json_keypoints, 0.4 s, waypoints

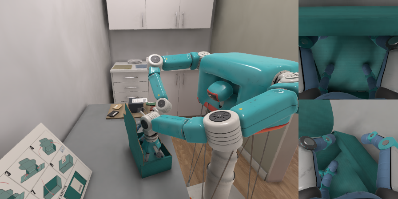R 528 -68 866, 71 6 -70, -70 4 -71, 67, tips 0 -37 123, 37 0 123, 0 44 123, -36 0 123. L 491 68 815, 0 -1 -100, 65 76 -1, 85, tips 0 50 123, 50 0 123, 0 -49 123, -48 0 123. Base. Camera 647 620 1374, -24 -89 -40, -96 27 -1
{"right": {"points": [443.0, -75.0, 949.8, 559.1, -69.6, 896.7, 497.6, -66.2, 834.6], "thumb": [0.0, -36.7, 123.0], "index": [36.5, 0.0, 122.9], "middle": [0.0, 44.2, 123.0], "ring": [-36.4, 0.0, 123.2]}, "left": {"points": [491.5, 69.1, 935.0, 525.1, 108.4, 814.7, 457.1, 28.4, 815.3], "thumb": [0.0, 49.6, 123.0], "index": [50.1, 0.0, 123.1], "middle": [0.0, -48.9, 123.4], "ring": [-48.1, 0.0, 123.1]}, "base": [0.0, 0.0, 0.000]}

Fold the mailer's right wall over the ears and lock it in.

{"right": {"points": [445.1, -80.4, 949.6, 555.3, -74.8, 890.6, 505.6, -72.5, 840.4], "thumb": [0.0, -36.9, 123.0], "index": [35.9, 0.0, 122.9], "middle": [0.0, 36.1, 123.5], "ring": [-35.8, 0.0, 123.2]}, "left": {"points": [489.6, 71.4, 917.5, 523.5, 112.0, 797.5, 455.0, 31.5, 797.5], "thumb": [0.0, 49.5, 123.0], "index": [48.5, 0.0, 125.0], "middle": [0.0, -49.7, 123.3], "ring": [-52.6, 0.0, 124.0]}}
